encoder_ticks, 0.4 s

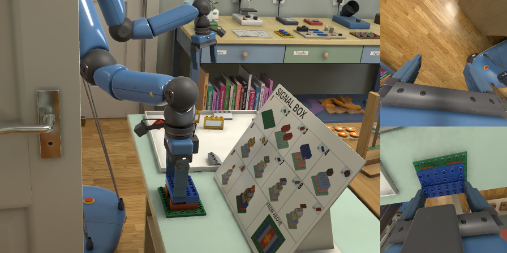R joints 45 28 74 0 -102 -59, 451 -581 62, 0 0 -100, 25 -97 0, 89. L joints 17 13 99 2 -104 120, 522 342 81, 14 0 -99, -68 -73 -10, 94. Torso joints 657. Base. Camera 470 -1627 673, 0 91 -41, 100 3 7
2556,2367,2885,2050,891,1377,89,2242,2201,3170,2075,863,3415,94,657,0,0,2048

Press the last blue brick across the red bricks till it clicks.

2557,2365,2864,2050,912,1377,79,2240,2202,3169,2073,863,3417,94,657,0,0,2048
